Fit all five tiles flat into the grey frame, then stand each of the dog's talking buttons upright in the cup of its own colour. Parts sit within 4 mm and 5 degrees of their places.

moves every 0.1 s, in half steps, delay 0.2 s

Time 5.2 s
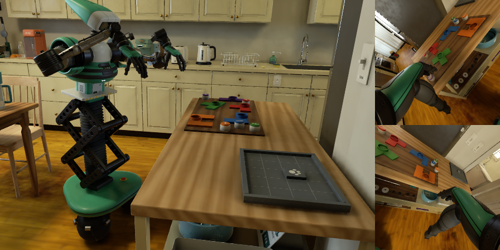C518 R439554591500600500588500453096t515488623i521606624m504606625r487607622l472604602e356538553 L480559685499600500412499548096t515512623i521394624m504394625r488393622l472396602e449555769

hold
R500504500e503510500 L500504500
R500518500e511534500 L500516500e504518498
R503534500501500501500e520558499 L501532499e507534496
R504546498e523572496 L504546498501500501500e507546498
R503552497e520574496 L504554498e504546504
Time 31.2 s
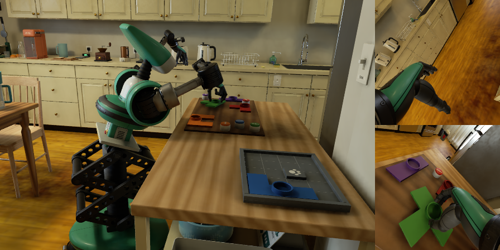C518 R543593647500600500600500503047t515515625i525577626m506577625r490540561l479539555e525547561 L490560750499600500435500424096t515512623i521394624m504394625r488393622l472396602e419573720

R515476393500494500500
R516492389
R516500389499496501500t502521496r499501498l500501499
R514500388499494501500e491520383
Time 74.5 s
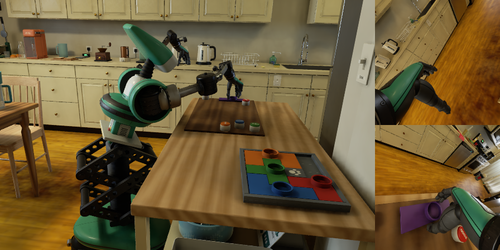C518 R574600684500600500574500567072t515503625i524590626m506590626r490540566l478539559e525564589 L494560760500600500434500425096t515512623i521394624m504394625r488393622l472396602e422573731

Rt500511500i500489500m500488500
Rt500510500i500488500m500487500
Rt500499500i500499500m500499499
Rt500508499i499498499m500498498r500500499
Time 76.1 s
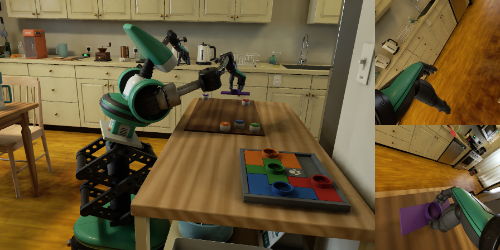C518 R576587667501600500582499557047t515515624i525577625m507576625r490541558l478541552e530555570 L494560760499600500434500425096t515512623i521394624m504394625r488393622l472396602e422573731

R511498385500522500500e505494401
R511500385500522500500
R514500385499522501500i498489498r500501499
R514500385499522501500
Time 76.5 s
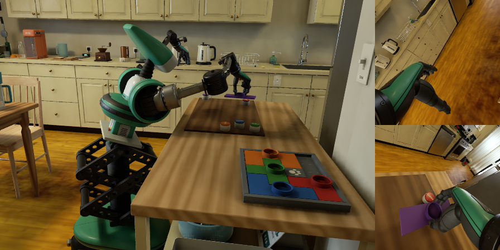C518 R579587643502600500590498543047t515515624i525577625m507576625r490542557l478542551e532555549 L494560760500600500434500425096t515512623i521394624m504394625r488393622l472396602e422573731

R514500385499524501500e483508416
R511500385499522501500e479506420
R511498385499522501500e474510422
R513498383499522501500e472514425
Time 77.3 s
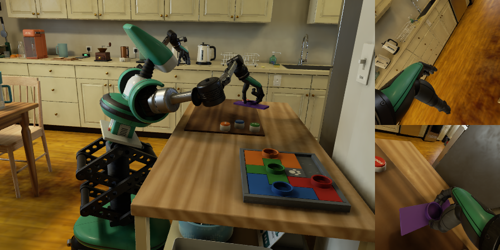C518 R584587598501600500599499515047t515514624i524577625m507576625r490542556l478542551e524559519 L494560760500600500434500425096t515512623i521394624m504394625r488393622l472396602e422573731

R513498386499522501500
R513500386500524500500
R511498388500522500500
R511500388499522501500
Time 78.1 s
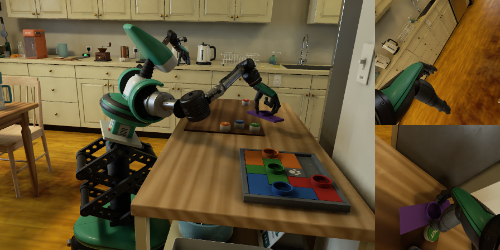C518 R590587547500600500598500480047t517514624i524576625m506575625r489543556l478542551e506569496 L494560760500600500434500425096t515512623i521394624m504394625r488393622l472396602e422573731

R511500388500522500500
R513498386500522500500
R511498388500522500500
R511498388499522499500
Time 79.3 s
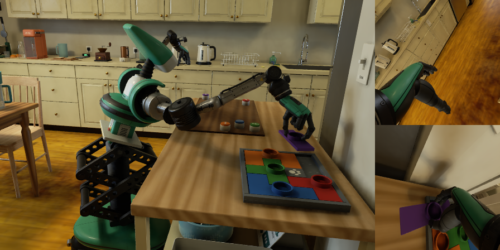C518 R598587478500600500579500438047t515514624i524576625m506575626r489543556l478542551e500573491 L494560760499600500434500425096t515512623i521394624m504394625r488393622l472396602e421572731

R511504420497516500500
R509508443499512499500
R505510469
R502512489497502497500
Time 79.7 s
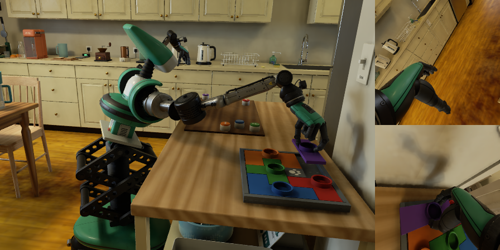C518 R600588456500600500568500427047t515514624i524576625m506575626r489543556l478542551e506568497 L495560760499600500434500425096t515512623i521394624m504394625r488393622l472396602e422573731

R503508500
R501504501
hold
hold
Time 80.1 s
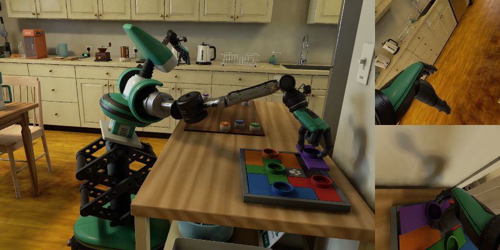C518 R601591454501600499567499426047t515514624i524576625m506575626r489543556l478542551e506569496 L494560760500600500434500425096t515512623i521394624m504394625r488393622l472396602e422573731

hold
R499516501499500501500
R499534501494500503500
R500536500
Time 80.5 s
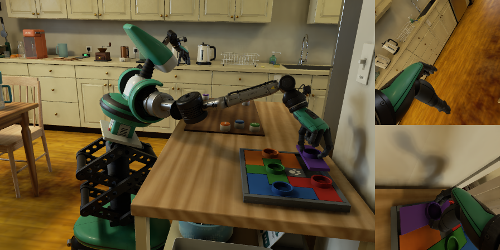C518 R601591454501600499567498426047t515514624i524576625m506575626r489543556l478542551e506569496 L494560760500600500434500425096t515512623i521394624m504394625r488393622l472396602e422573731

R500524500
R499514501
R497510500
R499510499
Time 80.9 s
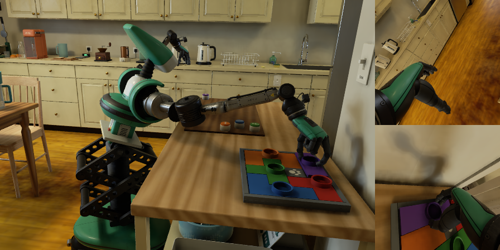C518 R600598454500600496567498426047t515514624i524576625m506575626r489543556l478542551e504571495 L494560760499600500434500425096t515512623i521394624m504394625r488393622l472396602e422573731

R500508500
R500504500
hold
hold
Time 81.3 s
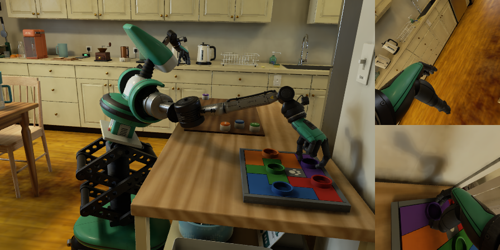C518 R600599454500600496567498426047t515514624i524576625m505575626r489543556l478542551e504572494 L494560760500600500434500425096t515512623i521394624m504394625r488393622l472396602e422573731

Rt500511499i499495500m501495499
Rt500499500i500499500m500499500
R500498500i500501500m500501500
R500496500t500498500i500501500m500501500
R500490500t500499500i500502500m500502500
R500480500t500498500i500503500m500503500
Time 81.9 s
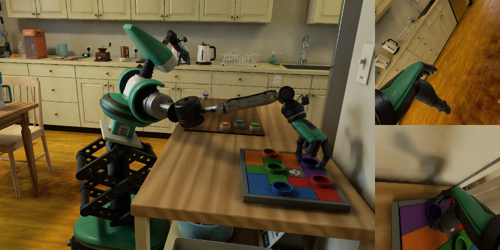C518 R600599454499600497567498426050t515512624i524578626m506576626r489543556l478542551e504572494 L494560760499600500434500425096t515512623i521394624m504394625r488393622l472396602e422573731

R499466501t500494500i500507500m500509500r500498503l501498502
R496456507t500495500m500508499r501497504l500499503
R490454532500492500500t500498500r500498507l501498506
R484460561500482500500
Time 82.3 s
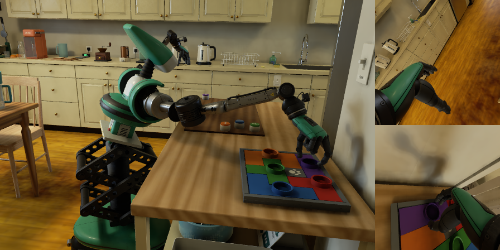C518 R600594454500600497567498426060t515508624i524583626m506583626r490542558l478541552e505570495 L494560760500600500434500425096t515512623i521394624m504394625r488393622l472396602e422573731

R475474586500476500500r500500504l500500503
R471488602501472501500l500500502
R470498609501470501500r500500502l500500502
R469500610501468501500r500500502
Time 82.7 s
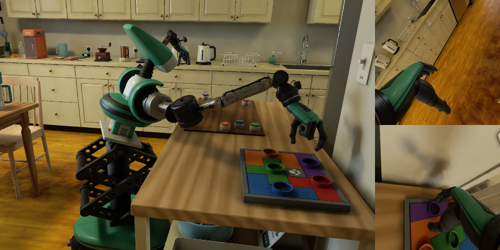C518 R596587468501600496576497435063t515508624i524585626m506586625r490540564l478540558e498573490 L494560760499600500434500425096t515512623i521394624m504394625r488393622l472396602e422573731

R469500610504468501500
R469500610504468501500
R470500611503468503500
R470502611503468503500
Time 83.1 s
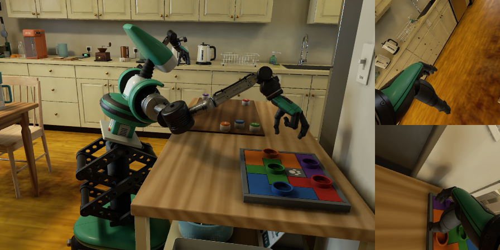C518 R590587491501600497589497454063t515508624i524585626m506586625r490540566l478539559e492576487 L494560760499600500434500425096t515512623i521394624m504394625r488393622l472396602e422573731

R470502611503470503500
R470500611501470501500
R470500611501468501500
R470500609503468503500
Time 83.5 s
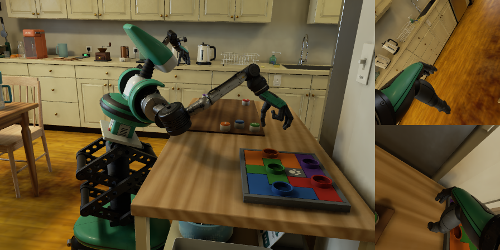C518 R585587511501600498596498472063t515508624i524585626m506586625r490540566l478539559e491576487 L494560760499600500434500425096t515512623i521394624m504394625r488393622l472396602e422573731

R473502600503472503500
R476508590501474501500
R483516569501480501500
R489518544503488500500
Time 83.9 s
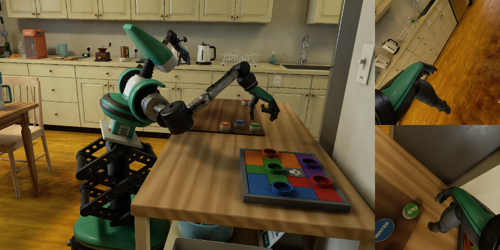C518 R578588536501600498600499495063t515508624i524585626m506586625r490540566l478539559e494575488 L494560760499600500434500425096t515512623i521394624m504394625r488393622l472396602e422573731

R494516521503494500500
R496512507
hold
hold
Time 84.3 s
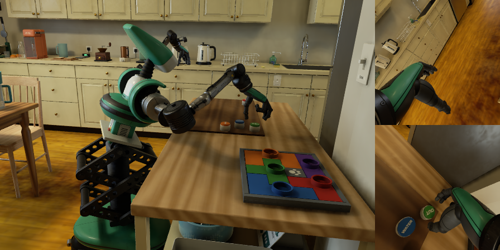C518 R576591544501600499600499503063t515508624i524585626m506586625r490540566l478539559e495575488 L494560760499600500434500425096t515512623i521394624m504394625r488393622l472396602e422573731

hold
R503514500
R504526501
R503532503
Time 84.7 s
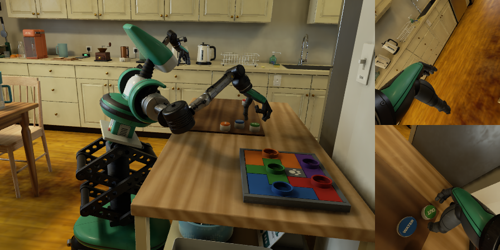C518 R576592544501600500600499504063t515508624i524585626m506586625r490540566l478539559e494576488 L494560760500600500434500425096t515512623i521394624m504394625r488393622l472396602e422573731

R501530501
R500520500
R499512499
hold
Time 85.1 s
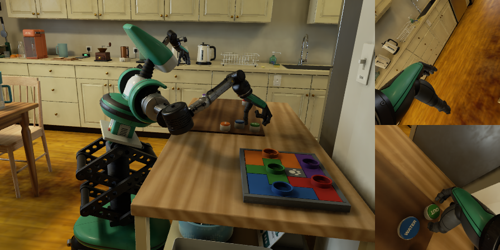C518 R577598545501600500600499504063t515508624i524585626m506586625r490540566l478539559e493576488 L494560760499600500434500425096t515512623i521394624m504394625r488393622l472396602e422573731

hold
hold
R500500500t500506500i500495500m501494500
R499502501499502501500t500511500i500490500m501489500
Rt500512500i500489500m500488500
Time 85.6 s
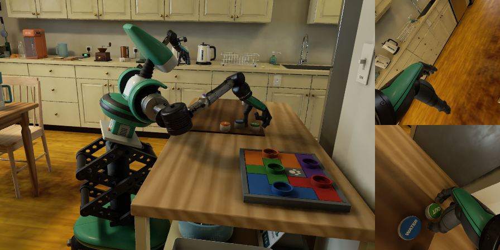C518 R576599544501600500600499504063t515508624i524585626m506586625r490540566l478539559e493577487 L494560760500600500434500425096t515512623i521394624m504394625r488393622l472396602e422573731

R500500500500500500500t500511500i500488500m500488500
Rt500510500i500487500m500488500
Rt500499500i500498500m500497500
Rt501506499i499498499m500499499r500500499l501500499
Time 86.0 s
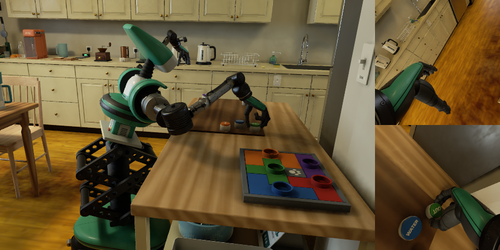C518 R576600545500600499600500503039t515519625i524573626m506573626r490540566l478539559e493577488 L494560760499600500434500425096t515512623i521394624m504394625r488393622l472396602e422573731

Rt502515497i499496498m500498498r500500497l501500497
R500498500t502519496i499493498m500495498
R500488500t501517496i499492498m500493497r500500497
R499474501t501518496i499489498m499490497r500500497l500500498
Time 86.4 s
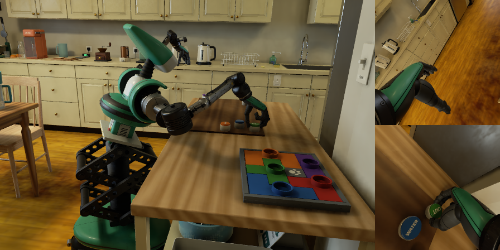C518 R576600545500600499600500503038t515520624i524573626m507573625r490540564l479539558e493577488 L494560760499600500434500425096t515512623i521394624m504394625r488393622l472396602e422573731

R499454501l500500498
R500440494r500500497l501501498
R496442466i498489498m500491498r500500497l501501498
R495452435
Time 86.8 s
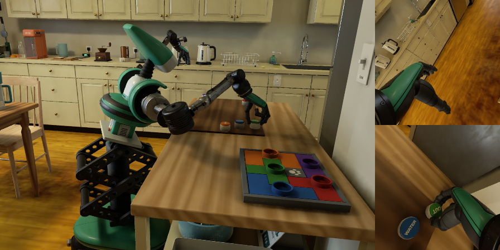C518 R576593545500600499600500503037t515520624i524572626m506572625r490540561l479540555e495575489 L494560760500600500434500425096t515512623i521394624m504394625r488393622l472396602e422573731

R494472410r500501497l500500498
R493488398
R492498394
R493500396r499501499l500501499
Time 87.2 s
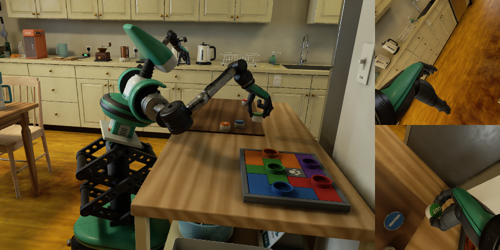C518 R576585533500600499600500503037t515520624i524572626m506572625r490540558l479541553e491576487 L494560760500600500434500425096t515512623i521394624m504394625r488393622l472396602e422573731

R493500396e466518487
R493500396
R493500396r500502499
R493500396
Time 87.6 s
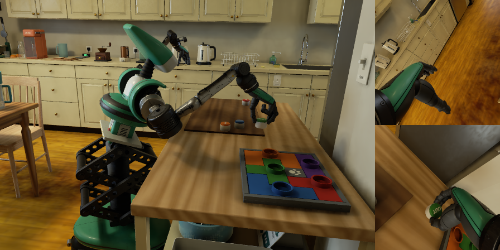C518 R574585508500600499600500503037t515520624i524572626m506572625r490542557l478541551e481580483 L494560760500600500434500425096t515512623i521394624m504394625r488393622l472396602e422573731

R492500394
R492498397
R492500397
R493500396
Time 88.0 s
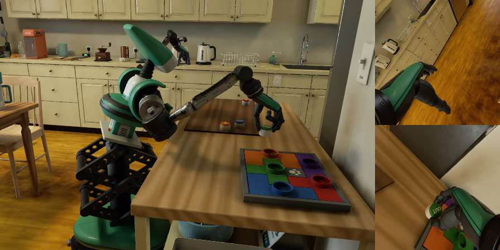C518 R573585488500600499600500503037t515520624i524572626m506572625r490543556l478541551e478580482 L494560760500600500434500425096t515512623i521394624m504394625r488393622l472396602e422573731

R493500396e517498502
R492500397e526496505
R494502401
R495506408
